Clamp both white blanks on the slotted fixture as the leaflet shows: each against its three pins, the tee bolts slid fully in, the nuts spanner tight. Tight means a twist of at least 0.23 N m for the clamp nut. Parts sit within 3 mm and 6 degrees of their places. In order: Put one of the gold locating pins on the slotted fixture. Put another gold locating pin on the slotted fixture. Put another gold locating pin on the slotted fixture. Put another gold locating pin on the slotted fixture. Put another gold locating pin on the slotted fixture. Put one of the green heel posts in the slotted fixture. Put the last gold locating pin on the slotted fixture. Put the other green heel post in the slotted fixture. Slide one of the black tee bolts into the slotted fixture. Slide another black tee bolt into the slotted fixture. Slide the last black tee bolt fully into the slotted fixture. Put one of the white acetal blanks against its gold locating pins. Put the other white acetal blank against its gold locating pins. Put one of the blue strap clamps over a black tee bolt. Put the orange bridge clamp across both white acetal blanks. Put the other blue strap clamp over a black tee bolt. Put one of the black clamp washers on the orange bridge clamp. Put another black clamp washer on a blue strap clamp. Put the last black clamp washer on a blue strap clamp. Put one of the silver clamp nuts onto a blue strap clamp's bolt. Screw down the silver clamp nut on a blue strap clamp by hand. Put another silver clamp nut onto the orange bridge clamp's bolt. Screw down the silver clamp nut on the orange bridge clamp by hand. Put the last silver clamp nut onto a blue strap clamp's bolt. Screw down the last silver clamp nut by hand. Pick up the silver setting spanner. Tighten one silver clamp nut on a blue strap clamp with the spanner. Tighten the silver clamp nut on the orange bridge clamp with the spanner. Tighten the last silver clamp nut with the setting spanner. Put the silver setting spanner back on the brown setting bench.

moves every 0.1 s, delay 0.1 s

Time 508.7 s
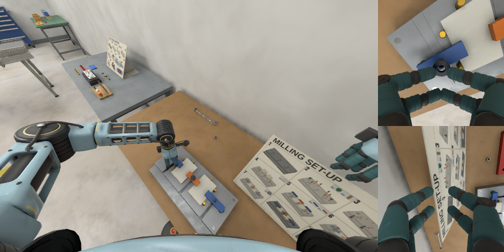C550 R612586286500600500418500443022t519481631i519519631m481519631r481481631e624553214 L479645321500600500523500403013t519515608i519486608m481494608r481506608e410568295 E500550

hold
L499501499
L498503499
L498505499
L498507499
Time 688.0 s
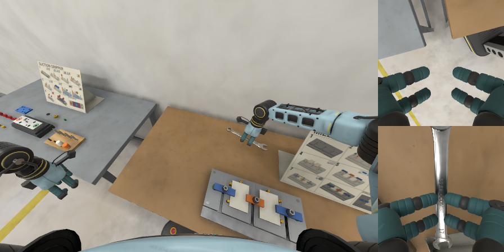C550 R579642347500600500560500580006t518489608i519512608m481512608r481488609e607554290 L389625286500600500582500442029t519523609i519477609m481477609r481523609e377549212 E500550

B455519425
B458517431
B464514440
B471511451
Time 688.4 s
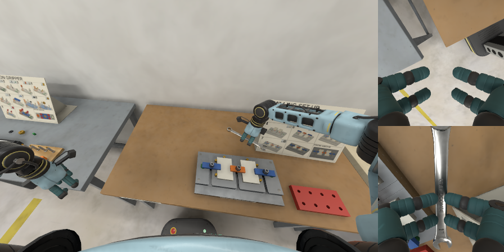C549 R579642348500600500560500580006t518489608i519512608m481512608r481488609e607554290 L389625287500600500582501442029t519523609i519477609m481477609r481523609e377549214 E500550

B478508463
B486505477
B494502490
hold
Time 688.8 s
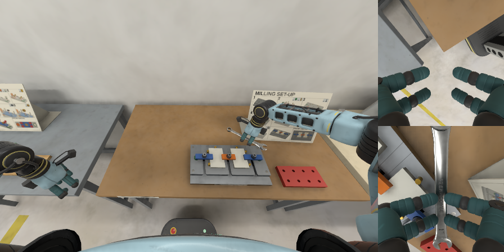C549 R579642348500600500560500580006t518489608i519512608m481512608r481488609e608554286 L389625287500600500582501442029t519523609i519477609m481477609r481523609e377549215 E500550

hold
hold
hold
hold
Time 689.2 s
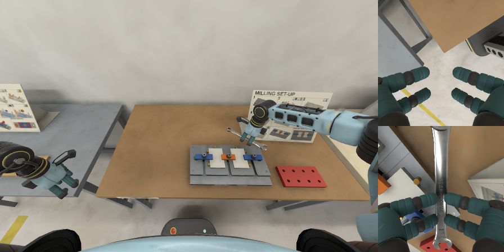C550 R579643347500600500560500580006t518489608i519512608m481512608r481488609e608554284 L389625286500600500582500442029t519523609i519477609m481477609r481523609e377549213 E500550

hold
hold
hold
R494499496500499500500
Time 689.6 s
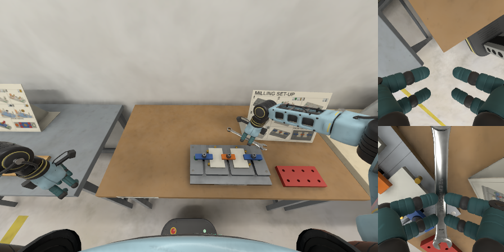C550 R579642348500600500560500580006t518489608i519512608m481512608r481488609e608554285 L389625287500600500582500442029t519523609i519477609m481477609r481523609e377549214 E500550

R487499492500498500500
R478499487500496499500
R470499484500495499500
R461499480500493499500
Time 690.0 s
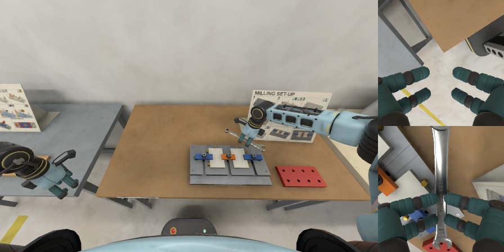C550 R575642345500600500558500582006t518489608i519512608m481512608r481488609e608554285 L389625286500600500582500442029t519523609i519477609m481477609r481523609e377549213 E500550

R453499477500492499500
R448499474500491499500e488497511
R445499472500491499500e483496515
R444499471499490499500
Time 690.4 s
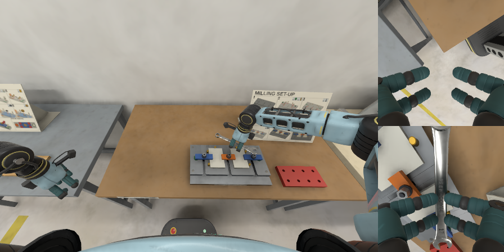C550 R561642339502600500550499586006t518489608i519512608m481512608r481488609e606553287 L389625286500600500582500442029t519523609i519477609m481477609r481523609e377549213 E500550

R443499471499490499500
R442499471499490500500
R442499471499490500500
R443499471499490500500e467500520
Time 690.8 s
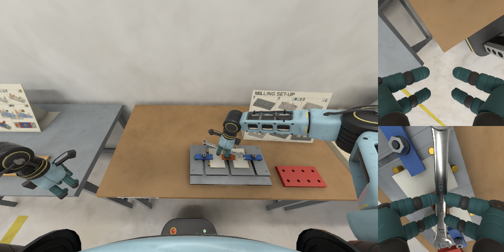C550 R543643330503600500541499591006t518489608i519512608m481512608r481488609e600553292 L389626286500600500582500442029t519523609i519477609m481477609r481523609e377549214 E500550

R443499471500490499500
R443499470500490499500
R443499471500490499500
R443499470499490499500
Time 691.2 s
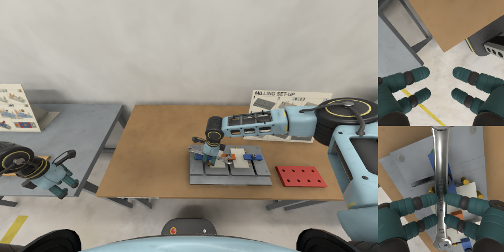C550 R525642321505600500531498595006t518489608i519512608m481512608r481488609e589553298 L389625286500600500582500442029t519523609i519477609m481477609r481523609e377549214 E500550

R443500471499490500500
R444502471499490500500e451509511
R444505471499490500500e449510508
R444509471499490499500e446513505
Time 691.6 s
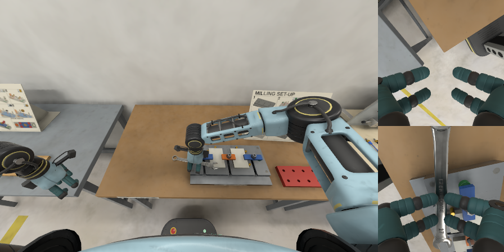C550 R507643313506600499521499598006t518489608i519512608m481512608r481488609e575556303 L389626286500600500582500442029t519523609i519477609m481477609r481523609e377549214 E500550

R446514472500490499500e446517501
R450523474500491500500e447521497
R457530477500491500500e451524493
R469537483500491500500e460525491
